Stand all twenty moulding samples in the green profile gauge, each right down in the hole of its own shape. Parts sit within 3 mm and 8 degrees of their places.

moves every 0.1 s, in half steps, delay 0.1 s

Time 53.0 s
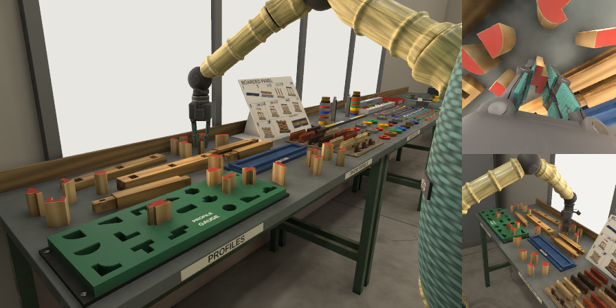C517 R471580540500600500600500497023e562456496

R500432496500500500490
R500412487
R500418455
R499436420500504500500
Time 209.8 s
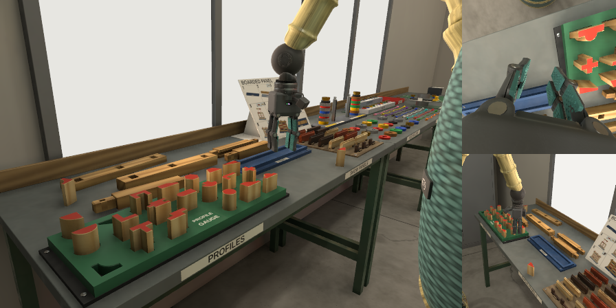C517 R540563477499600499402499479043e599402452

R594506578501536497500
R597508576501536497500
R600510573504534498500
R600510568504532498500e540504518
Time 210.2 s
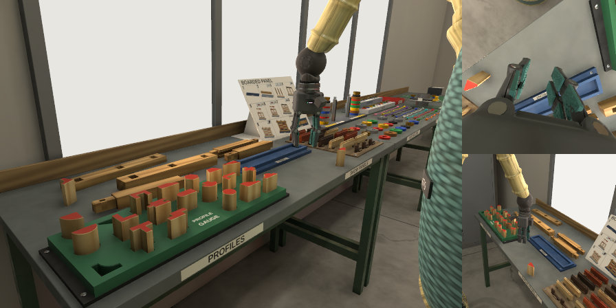C517 R561565494499600499400499506043e609403457

R601510565502532499500
R603512564501530497500
R597512558501524497500e513506509
R583508548503514496500e489502501
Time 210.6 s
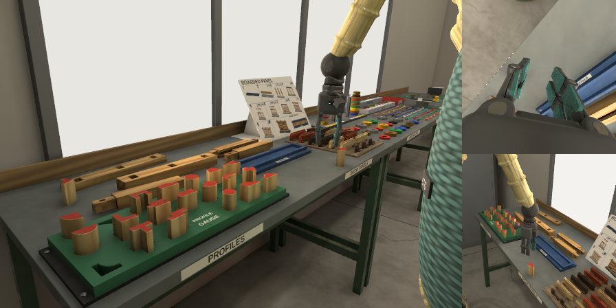C517 R583568508499600499404500528043e620405462

R559504533504506498500e479500499
R538502521e478500500
R517502511501502497500e481500498
hold
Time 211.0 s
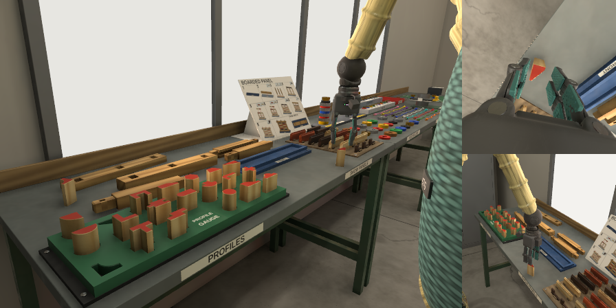C517 R595569515499600499405500533043e617405463

hold
hold
hold
hold
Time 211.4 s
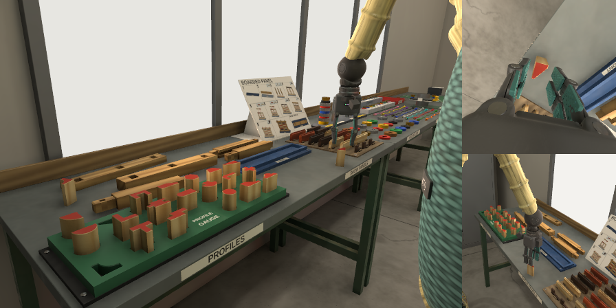C517 R595569515500600500406500533043e617405463

R500512500500498500500
R498526501500496500500
R499540503
R501546502
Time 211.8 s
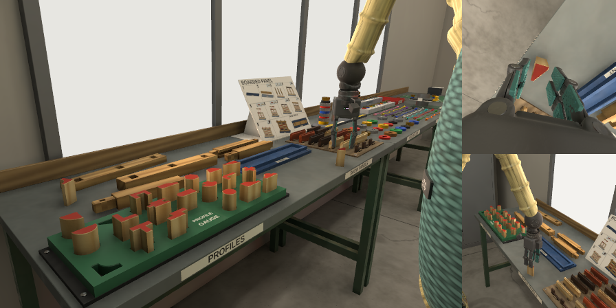C517 R594573515500600499405500531043e615406465

R500536500
R499522498
R501508497
hold
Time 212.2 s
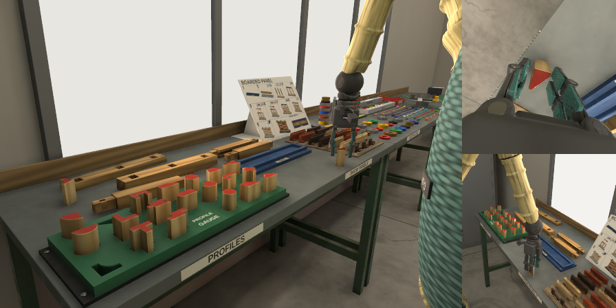C517 R594580515500600499405500532043e612411473

hold
R500500500
R500500500502500499477
hold
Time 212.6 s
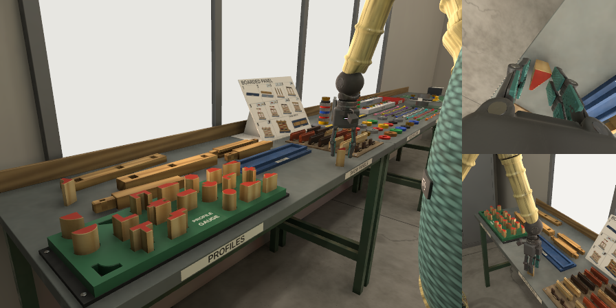C517 R595580515500600500405500532043e612411472

hold
hold
R500496500
R497480499
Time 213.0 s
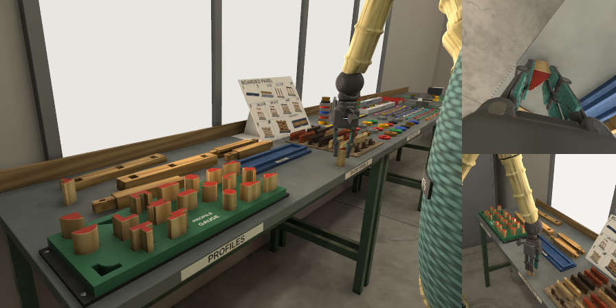C517 R595580515501600500405501532026e612411472

R497458499
R497428495500500500490
R488410490500498500500e509452417
R458416474500494500500e467456409
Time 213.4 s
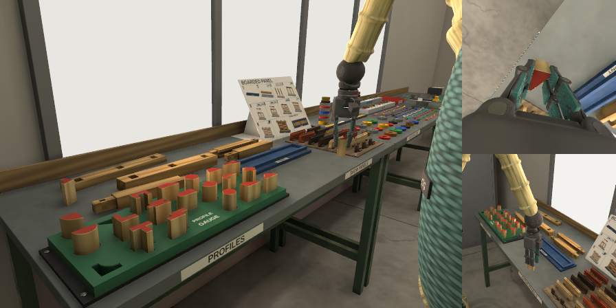C517 R593566515500600501405500531026e615403459

R425436458498488501500e448468416
R403460446498478501500e456480435
R398478440498468501500e469488457
R397490434498456501500e477494473
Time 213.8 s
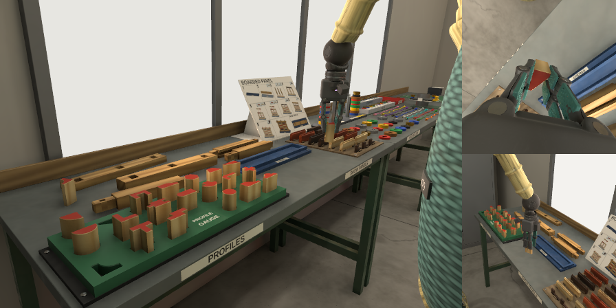C517 R574556504501600500401501515026e604397443

R395498430498448501500e481498485
R396502428499446503500e481500489
R399502426499444503500e480502492
R401502425499444503500e479504497
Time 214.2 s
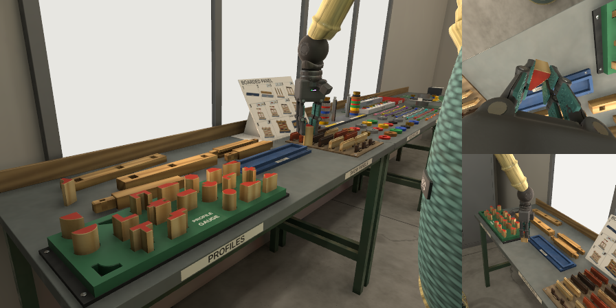C517 R552555488501600501403501475026e597397439

R399502426498444501500e474506502
R399502426498444501500
R398502424499444503500
R398502424499444503500
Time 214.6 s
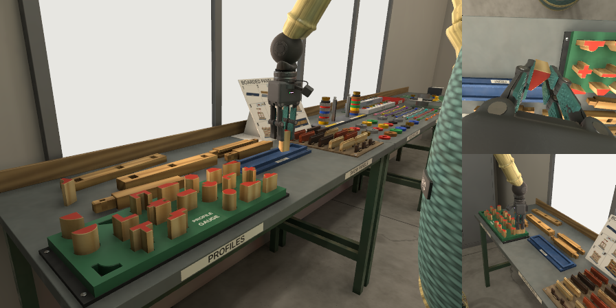C517 R530556471501600501422501438026e589399437

R401504425498444501500
R400504423498444501500
R400504423498442501500
R400504423498444501500
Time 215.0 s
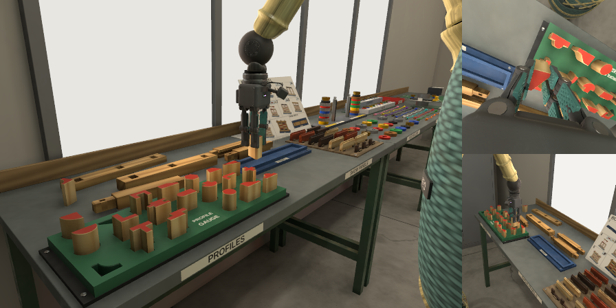C517 R511556457501600501450501413026e581401436

R397504422497444504500
R400504423497444504500e447530520
R401504425498444501500e444534517
R401504425498444501500
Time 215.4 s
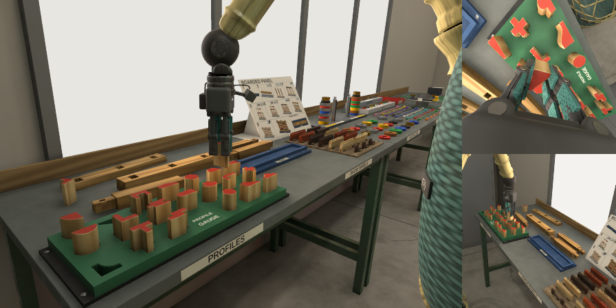C517 R487557438501600501496501400026e566408437

R400504423498444501500
R402504422498444501500
R402506422499444503500
R400506423499446503500
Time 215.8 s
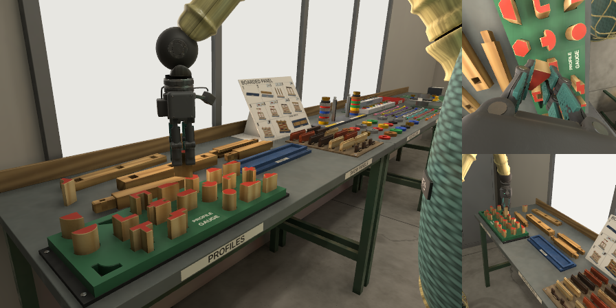C517 R465558421501600501537500407026e551417437

R400504423498446501500
R400504423498452501500
R403504424499460503500
R412504428499472503500
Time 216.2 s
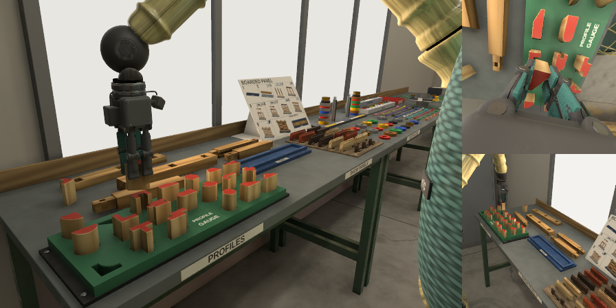C517 R447559406501600500565500424026e539426435

R423504438499484503500e445546476
R444502457499492503500e462534483
R466502477e478520487
R486500489e490510494
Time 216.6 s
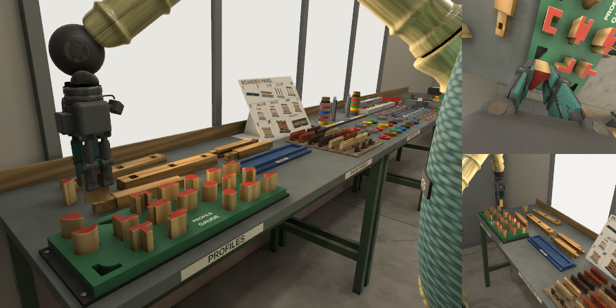C517 R431559394500600500573500432026e527436428

Re497502499
hold
hold
hold
R511504512
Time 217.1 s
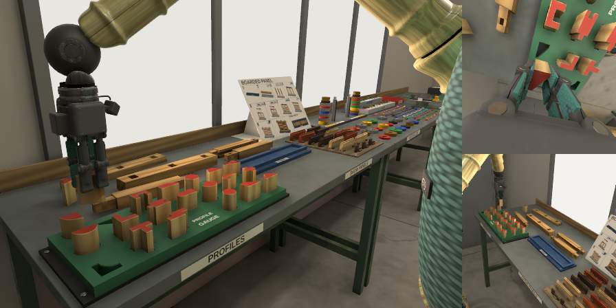C517 R431559393500600500573500432026e526436428

R521514523
R524534526
R521552523
R511556512
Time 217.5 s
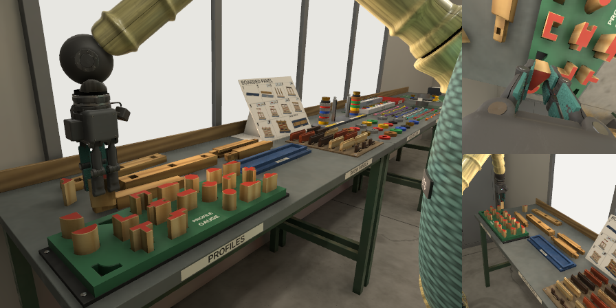C517 R436567398500600500573500432026e527437432

R502546504
R502536499
R502530499
R500526500
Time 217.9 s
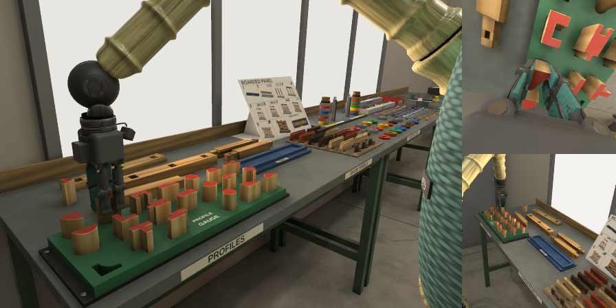C517 R436575399500600500573500432026e523441431

R500524500
R500512500
hold
hold
R500500500500500500510
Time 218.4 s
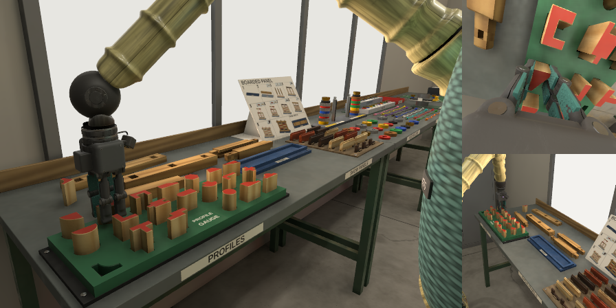C517 R436578399500600500573500432026e522442431

R500498500
R500496500
R500490500
R500478500
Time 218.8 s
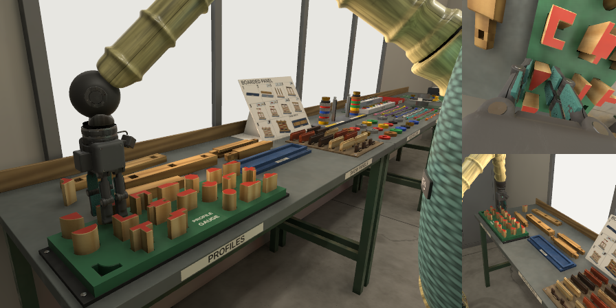C517 R436578399500600500573500432036e523442431

R498462501
R488448511500498500500
R472440523500492500500
R445454546500480500500
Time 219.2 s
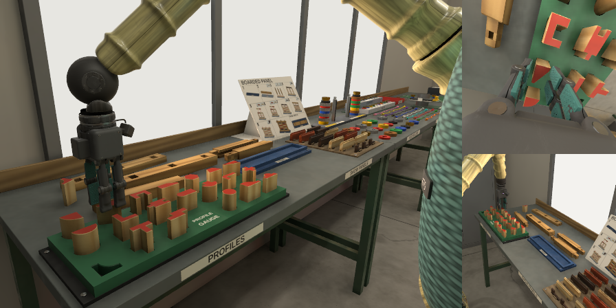C517 R434568401500600500574500433036e526439433

R424474566500470500514
R412494574500468500500
R412504574500466500500e464580543
R412512574500466500500
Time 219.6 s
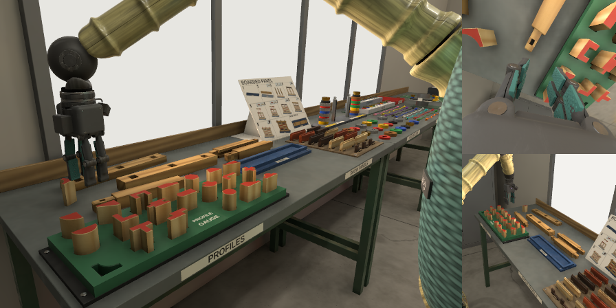C517 R417563415500600500587500451050e520452443

R414518573500468500500
R422520567501472502500
R433518554501478502500
R454514537501486502500
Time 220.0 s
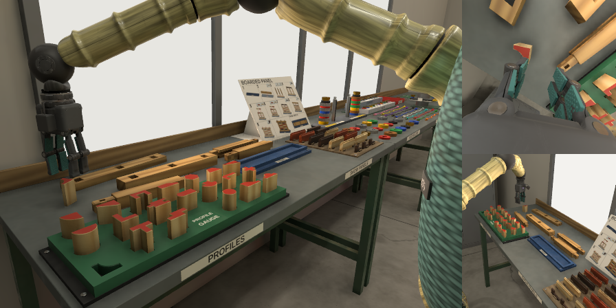C517 R399567430501600499596499472050e511471445

R471510522
R487504509
hold
hold
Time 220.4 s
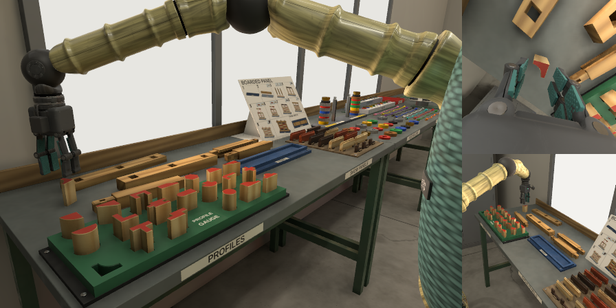C517 R394569435501600499597499476050e509476445

R500500500
hold
hold
hold
R500512500
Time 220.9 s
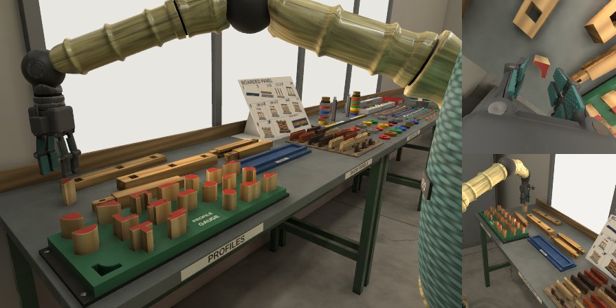C517 R394569435500600500597500476050e509476444

R501528502500498500500
R501544502
R501548502
R502538499
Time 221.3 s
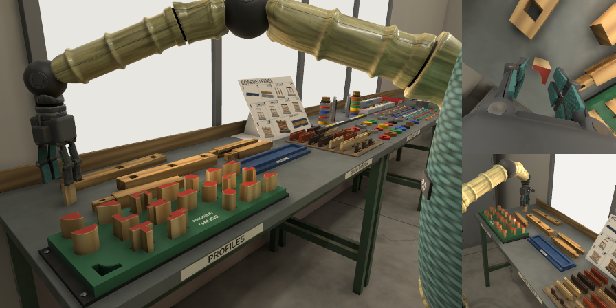C517 R394577435500600500597500476050e507480445

R502524499
hold
R500504500
hold
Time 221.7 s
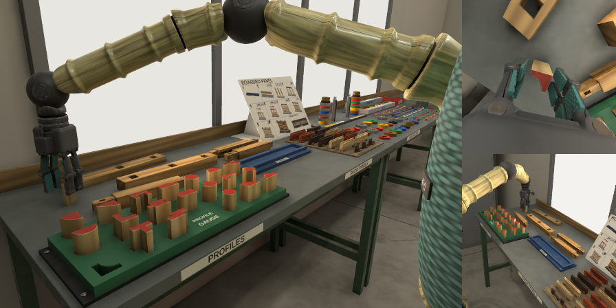C517 R394580435500600500597500476050e507481445

hold
R500498500500500500477
hold
hold
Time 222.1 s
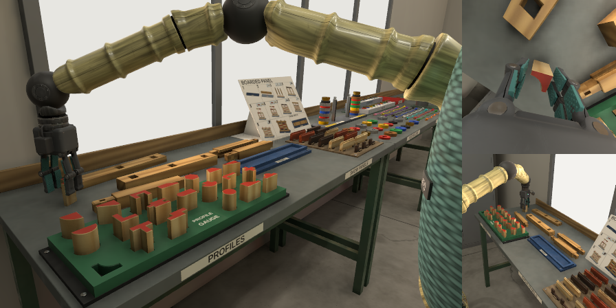C517 R394580435500600500597500476033e507481445

hold
R500496500
R500480500
R499460498500500500490
R503430496e513466504
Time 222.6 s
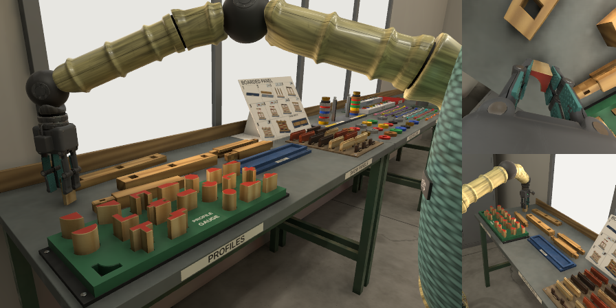C517 R394578435500600500597500476033e508479445

R507408492500502500500e520450503
R524414468500518500500e528430493
R542432438500536500500e531416482
R550456427502554499500e530418471
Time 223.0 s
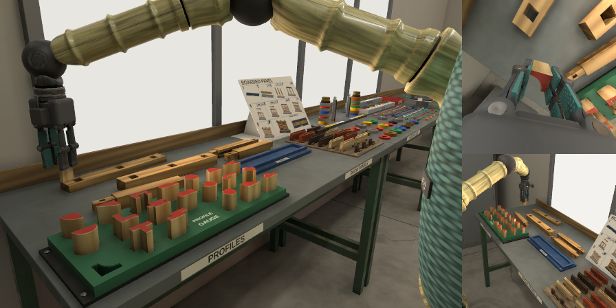C517 R398560430499600500594500467033e513464444

R550476427499568498500
R551492429499574498500
R551496429499574498500
R550496427500574500500
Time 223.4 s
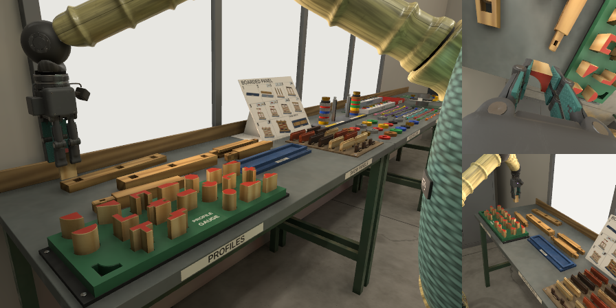C517 R409556414500600500566500425033e519449433

R550498427500574500500
R550502427500576500500
R550504427499576498500
R550504427499574498500
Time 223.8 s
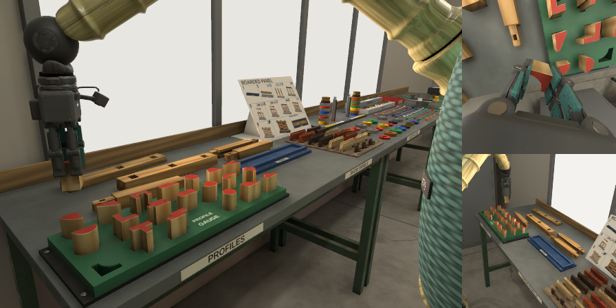C517 R420556398499600500514500401033e524436416

R551504429500574500500
R550506430500574500500e524468436
R549508428500572500500e520478465
R548508431497562499500e517482485
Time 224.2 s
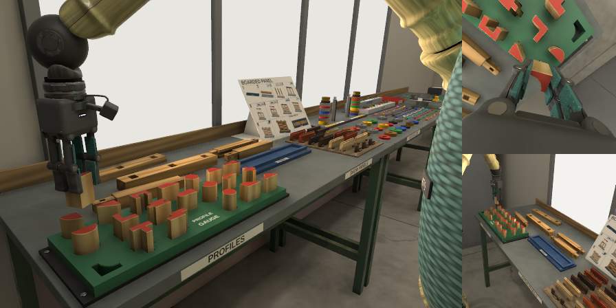C517 R432557382500600501458501409033e529429401

R547508433497550499500e515484486
R536504448500530500500e509490495
R523504466500512500500e503498510
R511502486e498502514
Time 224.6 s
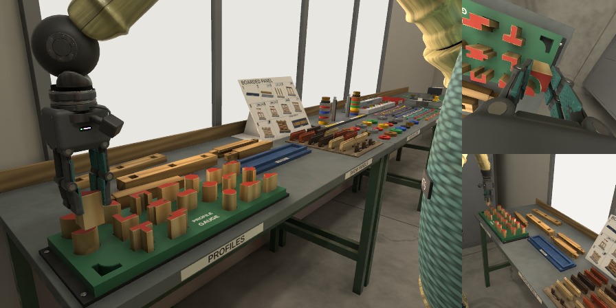C517 R441559369500600501432500426033e531427399

hold
hold
hold
hold
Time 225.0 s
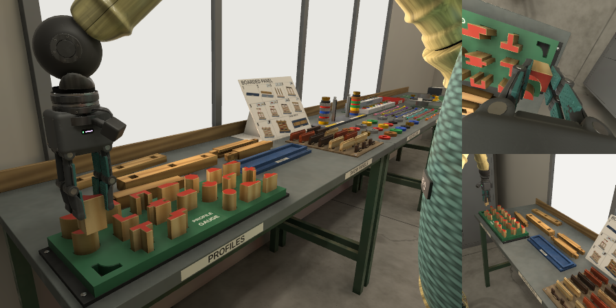C517 R442559368500600500432500427033e531427401

hold
R512506489
R526514476
R530532471500498500500e494506501
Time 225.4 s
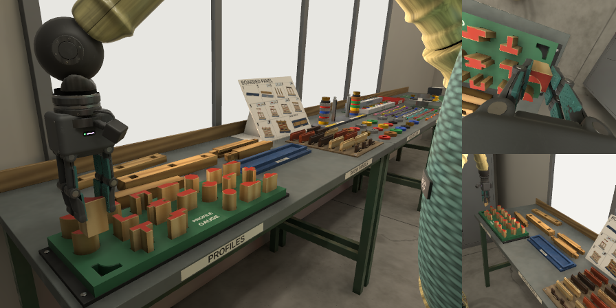C517 R444561366500600500432500427033e532426399

R526550476e481518512
R514558488e477524503
R506550495e479524495
R502536499e484518495
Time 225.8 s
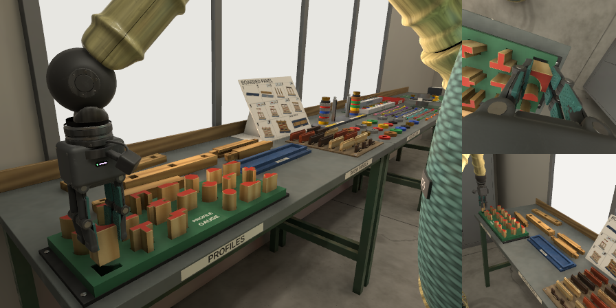C517 R448572362500600500433500426033e527431399

R501530502e487516496
R500526500e486516503
R500524500e487516509
R500514500e490510507
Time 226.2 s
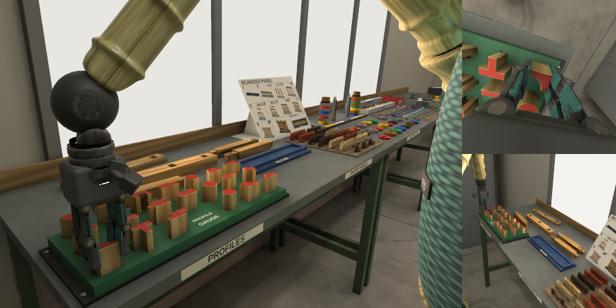C517 R448578362500600500433500426033e524435400

Re496504502
hold
hold
R500500500500500500510
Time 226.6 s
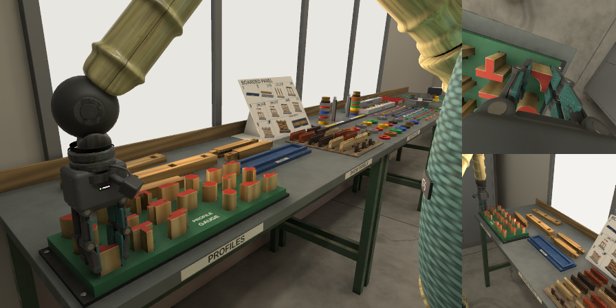C517 R448578362500600500433500426033e524435400

R500498500500500500509
R500496500
R500490500
R502480499
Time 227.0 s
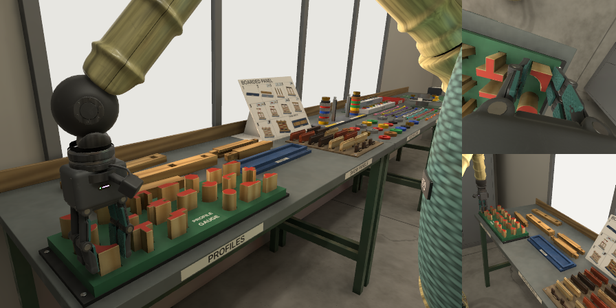C517 R448577362500600500433500426042e524434400

R502466499
R500446500
R500426500e531466513
R500410500e538460517
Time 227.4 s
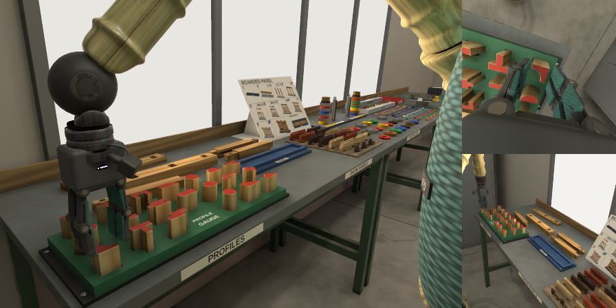C517 R448568362500600500433500426042e528431401

R500404500500500500540e540460518
R501412497500500500540e536466513
R500426500500500500540e530474510
R500452500499500498540e519484506
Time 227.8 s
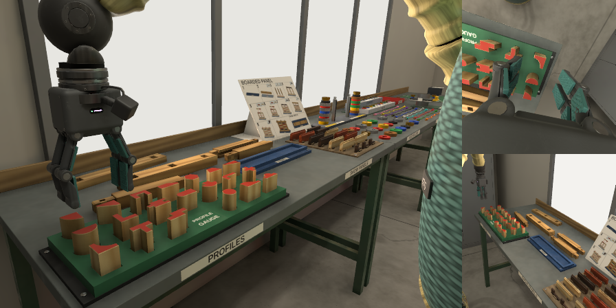C517 R448547362499600500433500426089e538421405

R500472500499500498523e511492503
R500488500502500499500e504498503
hold
hold
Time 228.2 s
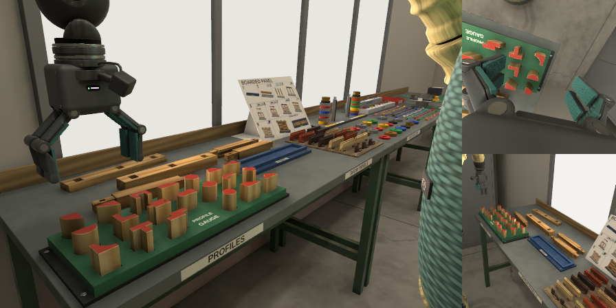C517 R448543362500600500433500426112e539419405

hold
hold
hold
hold
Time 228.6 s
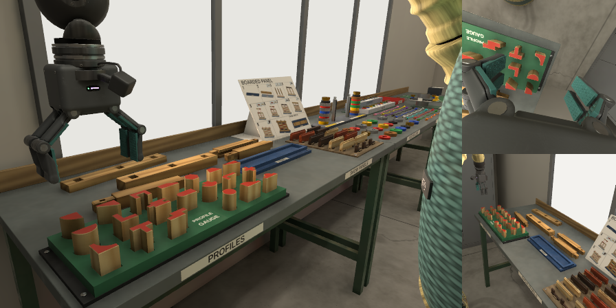C517 R448543362500600501433500426112e539419406

hold
hold
hold
hold
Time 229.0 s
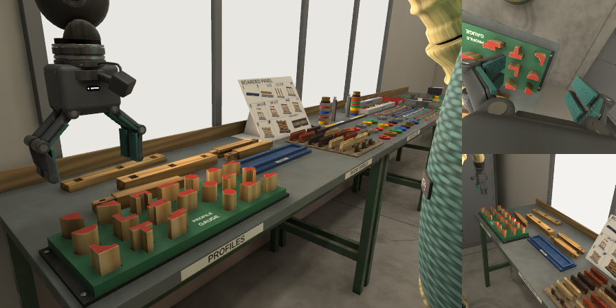C517 R448543362500600500433500426112e539419406

done
